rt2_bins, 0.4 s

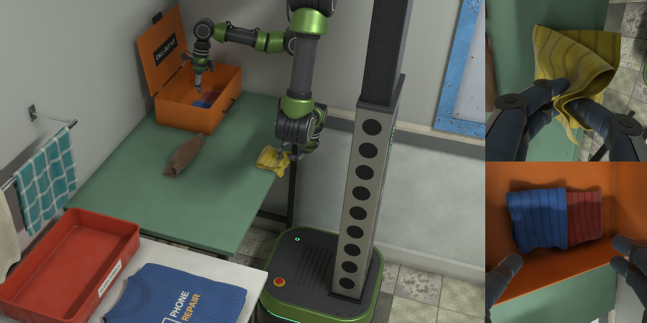R 574 -129 186, 9 -44 -89, 0 -90 44, 89, tips 0 -54 146, 12 53 146, -12 53 147. L 191 45 37, 69 0 -72, -72 0 -69, 0, tips 0 6 146, 12 -5 147, -12 -4 147. Base. Camera -290 1824 1401, 27 -75 -60, -94 -34 1

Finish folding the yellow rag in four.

0 128 128 128 128 128 128 73 128 128 128 128 128 128 128 128 128 130 128 130 128 128 128 255 128 146 137 128 112 134 128 112 134 128 128 128
